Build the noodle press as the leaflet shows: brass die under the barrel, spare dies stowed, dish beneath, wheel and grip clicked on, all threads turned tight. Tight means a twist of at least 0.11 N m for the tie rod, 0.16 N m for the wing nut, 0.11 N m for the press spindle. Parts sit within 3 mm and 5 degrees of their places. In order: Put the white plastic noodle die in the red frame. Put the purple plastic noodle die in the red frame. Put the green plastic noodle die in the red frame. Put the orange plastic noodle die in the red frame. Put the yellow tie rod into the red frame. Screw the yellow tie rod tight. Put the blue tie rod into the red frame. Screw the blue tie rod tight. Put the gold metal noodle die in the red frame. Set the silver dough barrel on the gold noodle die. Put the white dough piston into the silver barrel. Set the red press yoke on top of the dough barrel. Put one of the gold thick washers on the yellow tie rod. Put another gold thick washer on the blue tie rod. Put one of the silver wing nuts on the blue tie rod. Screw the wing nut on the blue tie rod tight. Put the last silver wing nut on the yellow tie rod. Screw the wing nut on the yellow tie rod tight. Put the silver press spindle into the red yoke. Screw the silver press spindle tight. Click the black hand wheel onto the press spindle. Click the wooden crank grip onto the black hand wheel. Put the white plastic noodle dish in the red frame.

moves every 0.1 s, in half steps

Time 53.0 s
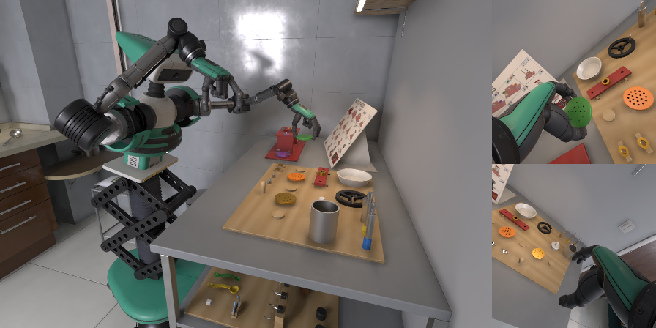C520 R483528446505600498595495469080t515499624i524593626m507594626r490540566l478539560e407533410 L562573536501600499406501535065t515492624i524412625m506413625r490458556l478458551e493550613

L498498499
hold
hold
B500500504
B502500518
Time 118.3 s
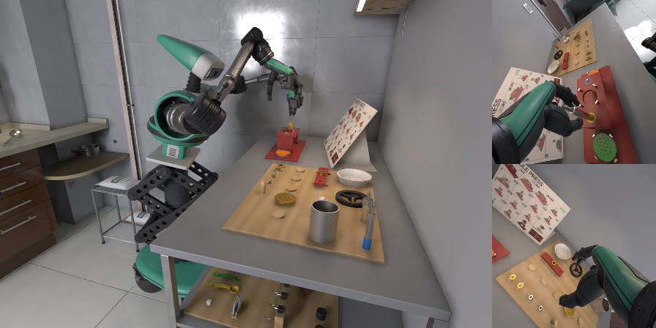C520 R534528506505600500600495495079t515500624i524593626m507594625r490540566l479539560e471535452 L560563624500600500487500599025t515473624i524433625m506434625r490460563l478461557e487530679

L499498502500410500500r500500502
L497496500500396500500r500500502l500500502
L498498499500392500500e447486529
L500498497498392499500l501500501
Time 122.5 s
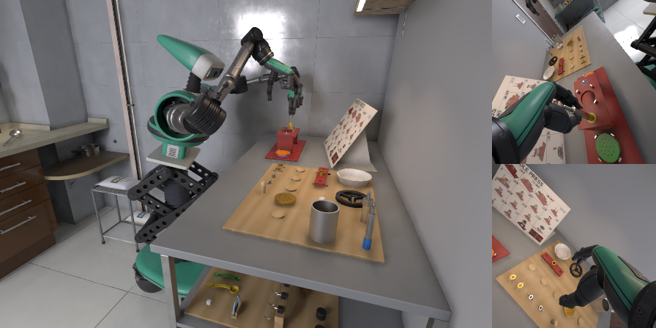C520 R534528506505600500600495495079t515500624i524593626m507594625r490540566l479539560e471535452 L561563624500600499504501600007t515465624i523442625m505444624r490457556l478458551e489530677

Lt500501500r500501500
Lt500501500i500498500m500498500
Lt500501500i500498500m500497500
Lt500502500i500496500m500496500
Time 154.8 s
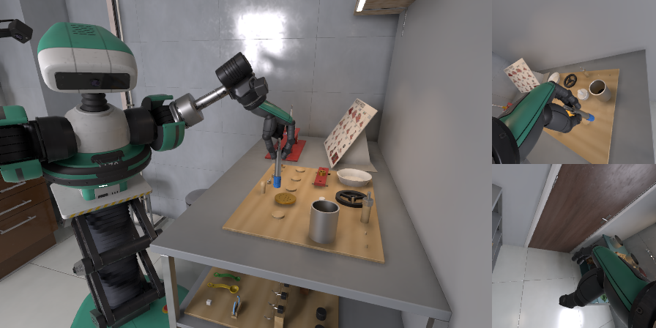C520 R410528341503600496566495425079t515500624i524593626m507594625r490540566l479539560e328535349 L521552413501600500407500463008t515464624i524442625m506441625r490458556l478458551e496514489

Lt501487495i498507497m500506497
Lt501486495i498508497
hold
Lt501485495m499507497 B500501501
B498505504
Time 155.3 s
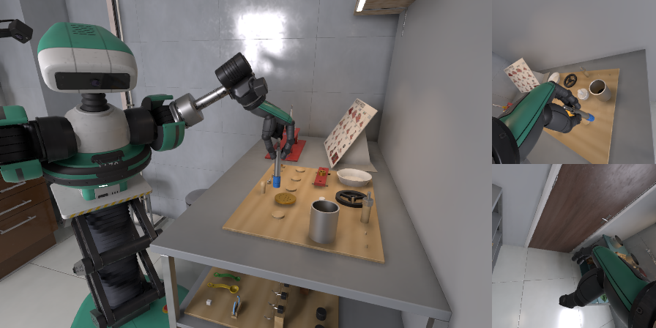C520 R410528341503600496566495425079t515500624i524593626m507594625r490540566l479539560e328535349 L521552414501600500407500463007t515464624i523442625m506441625r490458556l478458551e496514489

B495512510
B492520516
B490526522
B487532527
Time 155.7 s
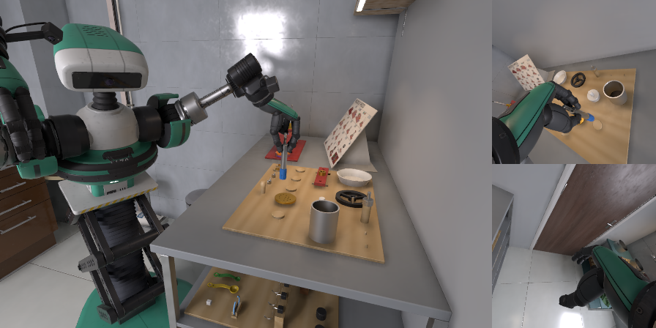C520 R421528352504600496570495429079t515500624i524593626m507594625r490540566l479539560e336535354 L527552430501600500409501458007t515464624i523442625m505441625r490458556l478458551e498514501

B485538532
B483543535
B481547539
B478550542
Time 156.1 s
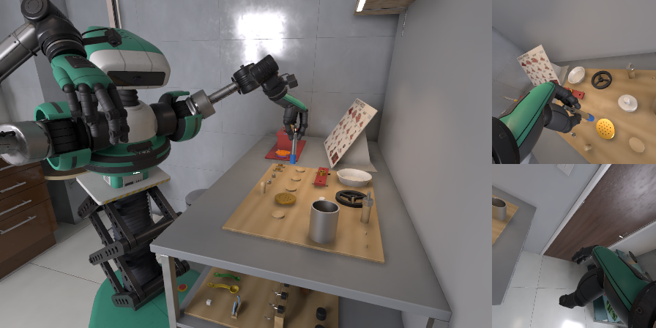C520 R441528374504600497577495436079t515500624i524593626m507594625r490540566l479539560e356535367 L539552463501600500414501449007t515464624i523442625m505441625r490458556l478458551e502514530

B477553545
B477555547
B477556548
B476556547
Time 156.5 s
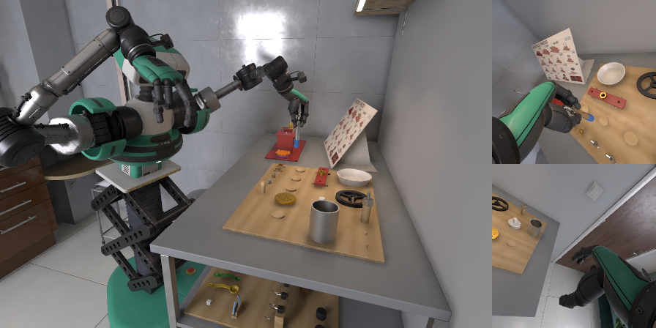C520 R464528407504600497585495447079t515500624i524593626m507594625r490540566l479539560e380535388 L549552508501600500422500438007t515464624i523442625m505441625r490458556l478458551e503514568

B476556547
B477555546
B478552544
B480549541
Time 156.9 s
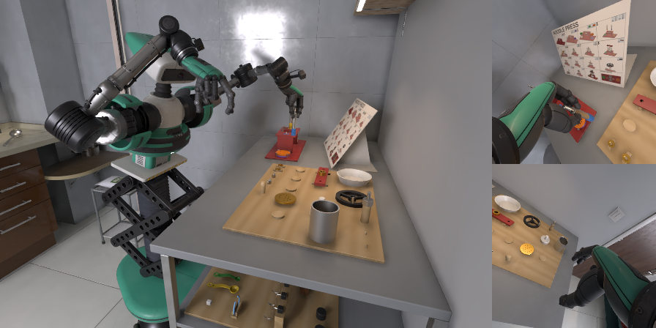C520 R481528441504600498591495459079t515500624i524593626m507594625r490540566l479539560e400535411 L552552552501600500430500428007t515464624i523442625m505441625r490458556l478458551e499514606

B481545538
B483541534
B486535530
B489530525
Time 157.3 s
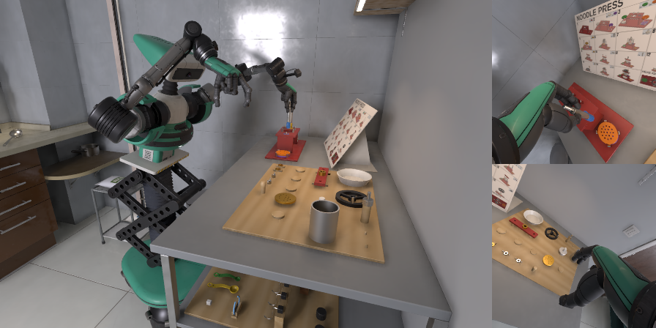C520 R490528467505600498594495467079t515500624i524593626m507594625r490540566l479539560e414535430 L551552584501600500437500422007t515464624i523442625m505441625r490458556l478458551e492514635

B491523519
B493517514
B496510508
hold
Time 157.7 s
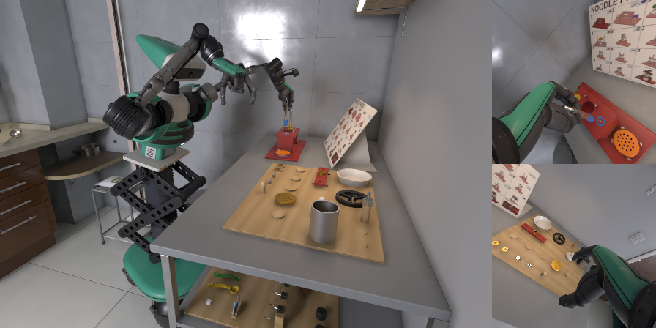C520 R493528477505600498595495471079t515500624i524593626m507594625r490540566l479539560e419535439 L549552596501600500440500420007t515464624i523442625m505441625r490458556l478458551e489514647

hold
hold
hold
hold
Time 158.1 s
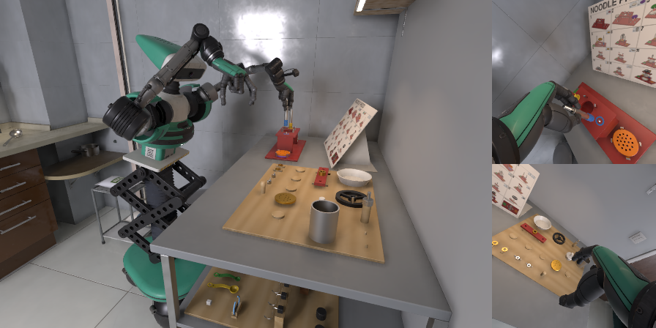C520 R493528476505600499595495471079t515500624i524593626m507594625r490540566l479539560e419535440 L550552595501600500440500420007t515464624i523442625m505441625r490458556l478458551e489514647

L500506497
L501512490500502500500
L502516486
L502514488500502500500
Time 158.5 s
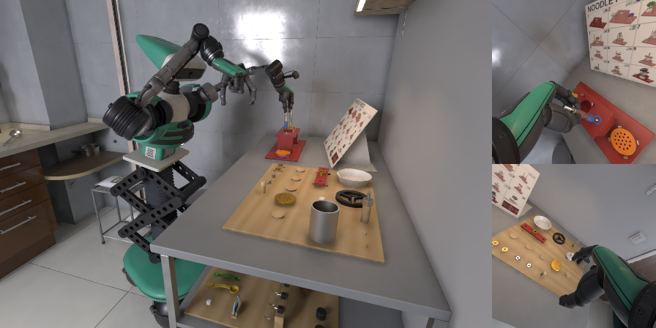C520 R493528476505600498595495471079t515500624i524593626m507594625r490540566l479539560e419535440 L550555593501600500439500420007t515464624i523442625m505441625r490458556l478458551e490514646

L501510496
hold
hold
hold
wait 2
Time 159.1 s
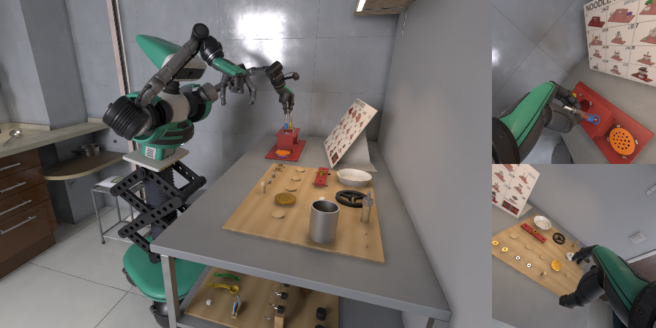C520 R493528476505600498595495471079t515500624i524593626m507594625r490540566l479539560e419535439 L550556593501600500439500421007t515464624i523442625m505441625r490458556l478458551e490515646

L499498502
L500498503t501485495i498509497m501506498
L500498503
hold
hold
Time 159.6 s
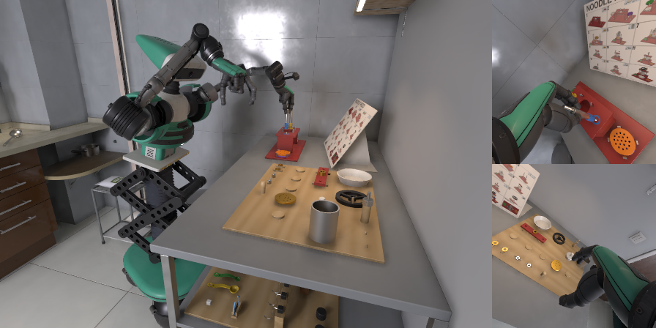C520 R493528476505600498595495471079t515500624i524593626m507594625r490540566l479539560e419535439 L550556593501600500439500421008t515464624i523442625m507441625r490458556l478458551e490515646

Lt501486495
L500502497503500500500
L499510492506500500500t501487496i499508497e502490486
L501514490506500500500e500486484
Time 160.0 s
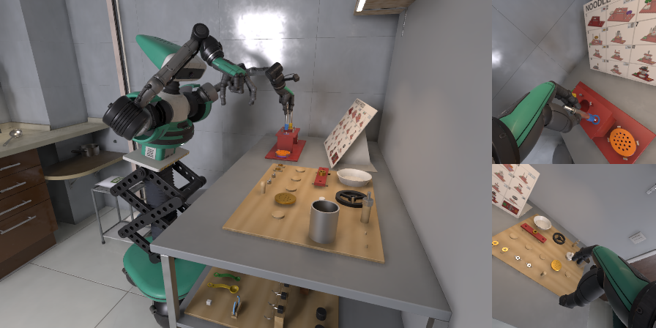C520 R493528476505600498595495471079t515500624i524593626m507594625r490540566l479539560e419535439 L550557593501600502439502421008t515464624i524442625m507441625r490458556l478458551e490514645

L500512494e498488490
L498510499t501488495m499505497e498494496
L499512502t501488496m499505498
L500512500i498507497
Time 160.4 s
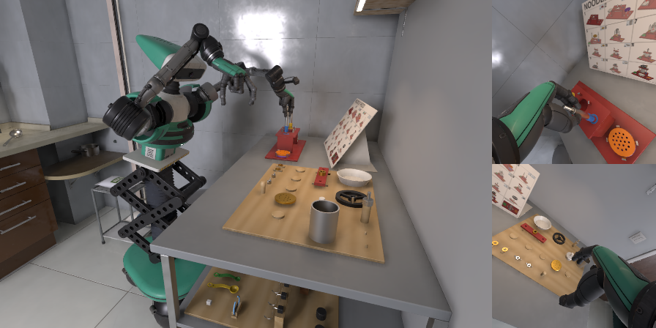C520 R493528476505600498595495471079t515500624i524593626m507594625r490540566l479539560e419535439 L550560592501600503439503421008t515464624i524442625m506441625r490458556l478458551e490513644

L500514500t501486495i498508497m500506498
L500512500t502485495m500507497
L499506502
hold
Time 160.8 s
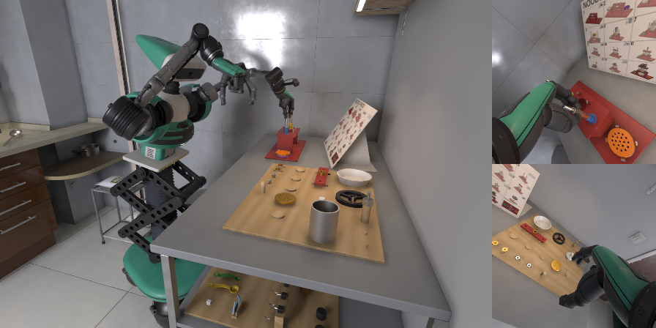C520 R493528476505600498595495471079t515500624i524593626m507594625r490540566l479539560e419535439 L550561592501600503439503421007t515464624i523442625m506441625r490458556l478458551e490514644

L499504502502500501500
hold
hold
L499504502500524500500
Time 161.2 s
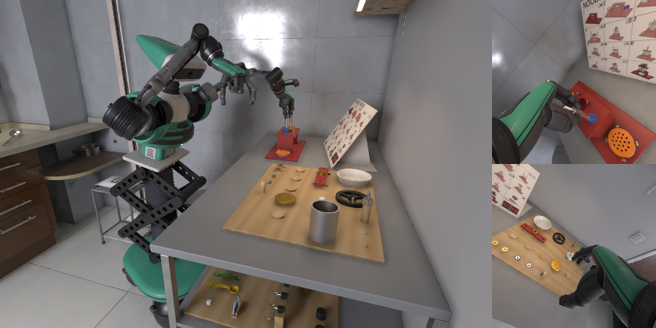C520 R493528476505600499595495471079t515500624i524593626m507594625r490540566l479539560e419535439 L550561592501600504438503422007t515464624i523442625m506441625r490458556l478458551e490514644

L499504502500552500500
L497502503500580500500e468522572
L497502503500596500500
L497502503500606500500
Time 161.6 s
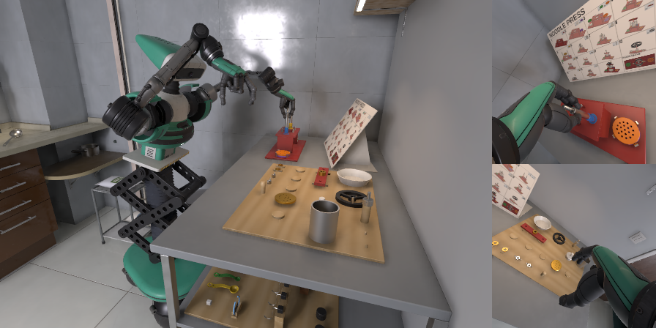C520 R493528476505600499595495471079t515500624i524593626m507594625r490540566l479539560e419535439 L550561592503600502405503468007t515464624i523442625m506441625r490458556l478458551e485518657

L499502504500608500500e454554579
L500502503500608500500
L500502503500608500500
L500502503500608500500
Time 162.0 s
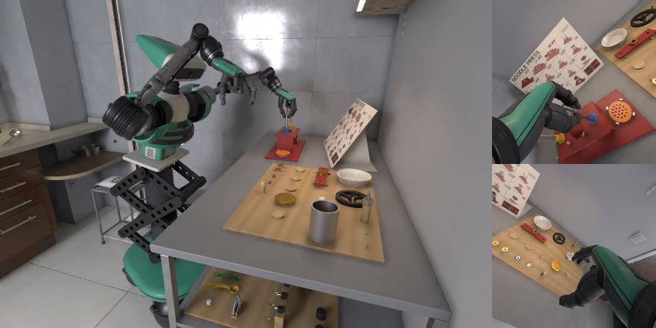C520 R493528476505600498595495471079t515500624i524593626m507594625r490540566l479539560e419535439 L550561593503600501410502543007t515464624i523442625m506441625r490458556l478458551e477528670

L500502503498608499500
L500504503497608500500e506514500
L502504501497606500500
L502502501500608500500
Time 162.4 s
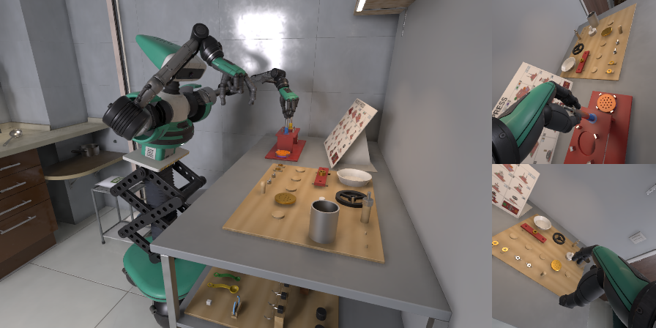C520 R493528476505600498595495471079t515500624i524593626m507594625r490540566l479539560e419535439 L550561593502600498463503593007t515464624i523442625m506441625r490458556l478458551e478532670

L502502501500606500500
L503502500499592502500
L501502498497570500500e542492449
L500502500497542500500
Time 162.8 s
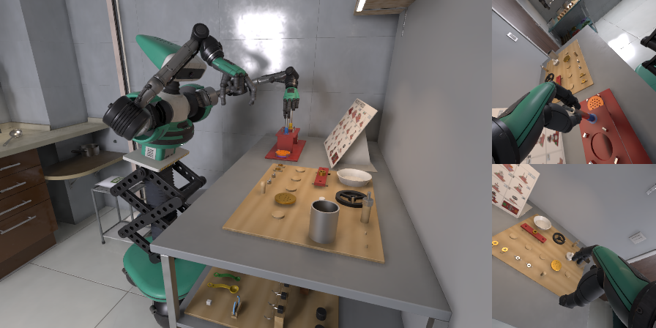C520 R493528476505600498595495471079t515500624i524593626m507594625r490540566l479539560e419535439 L551561593501600496520504598007t516464624i523442625m506442625r490458556l478458551e488531660

hold
hold
L498502499
Lt500489496i499507497m500504498
Lt500496499i500502499m500502499
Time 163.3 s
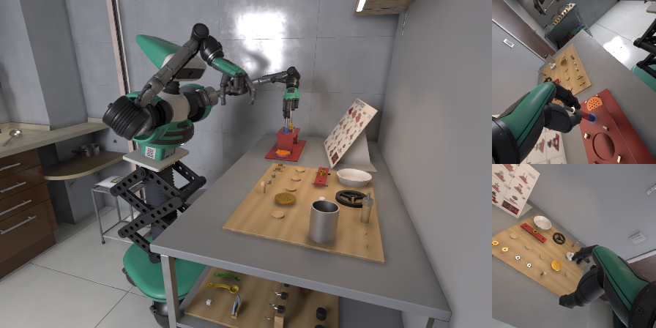C520 R493528476505600498595495471079t515500624i524593626m507594625r490540566l479539560e419535439 L551561593501600495523504597007t516464624i523442625m506441625r490458556l478458551e489531658

Lt500501500i500499500m500499500
L498502499503500500500t500501500i500498500m500499500
Lt500501500i500498500m500498500
L500500500500500500500t500502500i500497500m500497500
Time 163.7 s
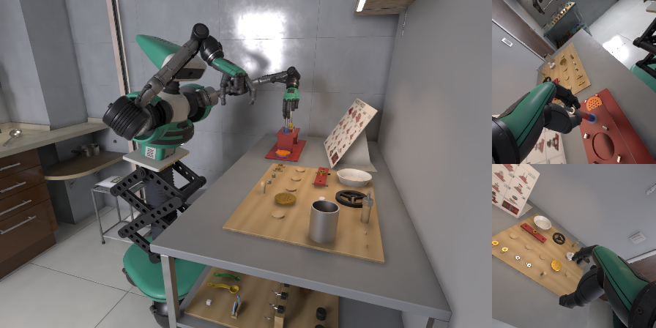C520 R493528476505600498595495471079t515500624i524593626m507594625r490540566l479539560e419535439 L550562593501600497523503597012t515467624i524440625m506440625r490458556l478458551e489531658

Lt500505500i500494500m500494500r500501501l500501501
Lt500507500m500494500r500503503
Lt500505500i500496500r500502506l501502505
Lt500502500l501501504
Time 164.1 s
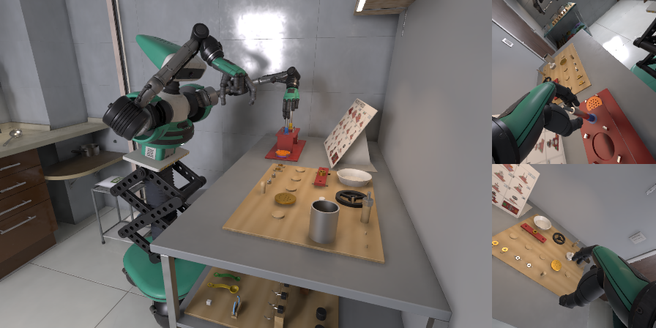C520 R493528476505600498595495471079t515500624i524593626m507594625r490540566l479539560e419535439 L551562593501600496523504597024t515473624i524434625m506433625r490460559l478460553e489531658

L500500500500496500500r500500503l501502504
L498498499504476501500r500500502l500501504
L500498497509450502500r500500502l500500504
L498498499506420502500r500500502l500500502
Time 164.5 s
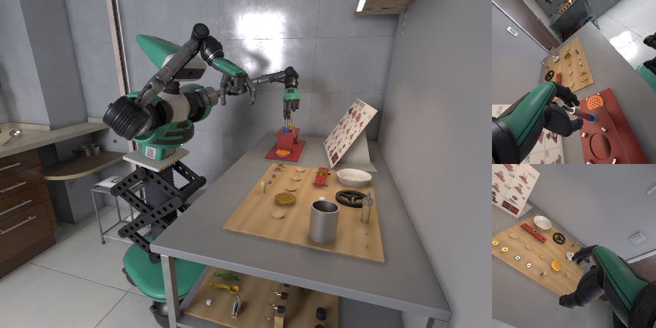C520 R493528476505600498595495471079t515500624i524593626m507594625r490540566l479539560e419535439 L551562593500600499506501600025t515473624i524433625m506433625r490460563l478461559e487531661

L498498499502400501500r500500502e448496553
L497496500498392499500r500500502
L498496499498390499500
L498500499498390499500
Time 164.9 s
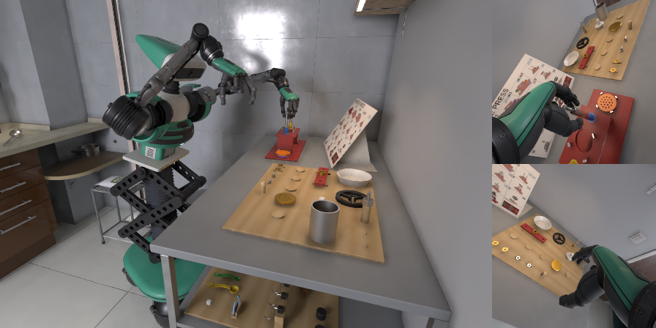C520 R493528476505600498595495471079t515500624i524593626m507594625r490540566l479539560e419535439 L550562593499600500438499578025t515473624i524433625m506433625r490460566l478461559e478530670

L500498497500390497500e490476499
L501498498501390498500
L500496500501390498500
L500498500501390498500e531446445
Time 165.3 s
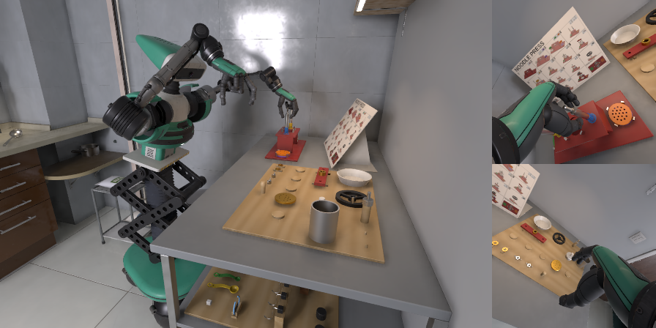C520 R493528476505600498595495471079t515500624i524593626m507594625r490540566l479539560e419535439 L550561593499600499401499512025t515473624i524433625m506433625r490460566l478461559e479524667

L500500500500388500500
L500498500502388501500e541444414
L500500500502390501500
L500500500503390500500e541464401
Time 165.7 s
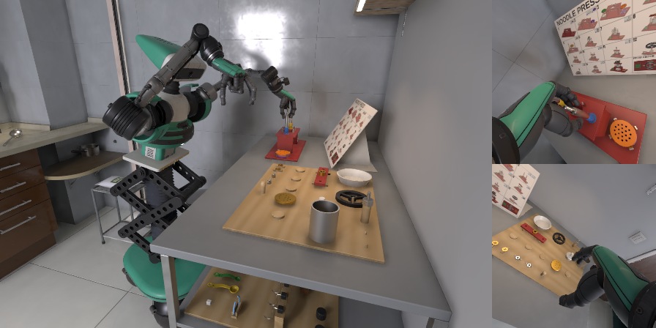C520 R493528476505600498595495471079t515500624i524593626m507594625r490540566l479539560e419535439 L550561593500600498422499438025t515473624i524433625m506433625r490460566l478461559e486514652

L500500500502388501500t500498500i500502500m500502500
L498498499503388503500t500496500i500504500m500505500e537490403
L498500499502392504500t500496500e527490405
L498498499502408501500t500496500i500504500m500505500e508478418
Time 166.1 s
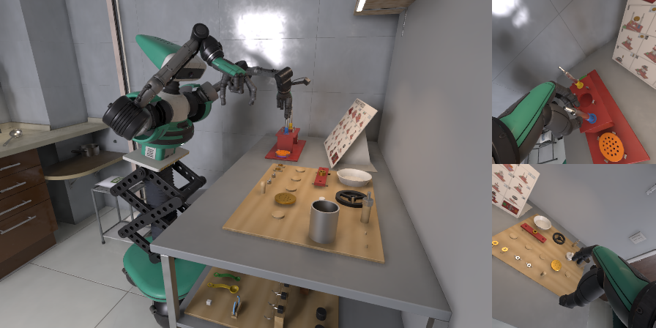C520 R493528476505600498595495471079t515500624i524593626m507594625r490540566l479539560e419535439 L550562593500600500489500401018t515470624i524437625m506437625r490460566l478461559e493511633

L498498499500430500500t500497500i500504500m500505500e500478435
L497496500500462500500t500497500i500504500m500505500
L499498502500492500500t500496500i500504500m500504500
L502500501500524500500t500499500i500499500m501500500e491488511
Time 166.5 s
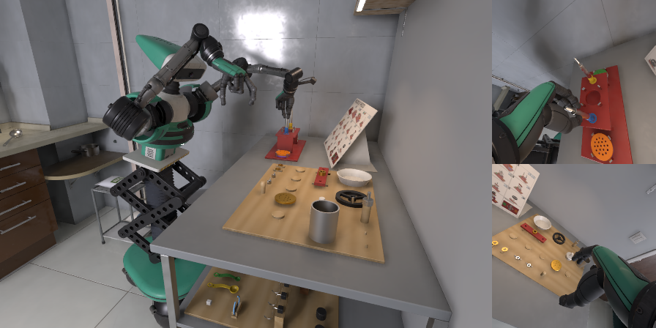C520 R493528476505600498595495471079t515500624i524593626m507594625r490540566l479539560e419535439 L550561592500600500520500402011t515467625i524441625m506442625r490460566l478461559e493508624

L500500500500554500500t500492497i499502499m500503498r500500499l501499499
L499500502500586500500t501484494i499506497m500507496r500500497l501499498
L499500502500610500500t501486495i499506498m499507497l501500497
L499498502500622500500t501486495i499506498m499507497r500500497l500500497e473524610
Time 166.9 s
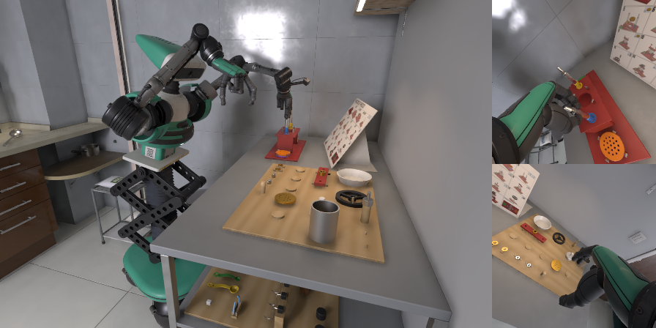C520 R493528476505600499595495471079t515500624i524593626m507594625r490540566l479539560e419535439 L550562592500600500466500406008t516465624i524442624m506443625r490460564l479461557e489505635

L499498502500626500500t501484495i498507498m499508497r500500497e477554621
L502498501500626500500t500482493i498509497m500508496r500500497l500499498e475574620
L500498500500626500500r500500497l501499498
L499498502498626499500t500481493i499510497m500508496r500500497l500499498
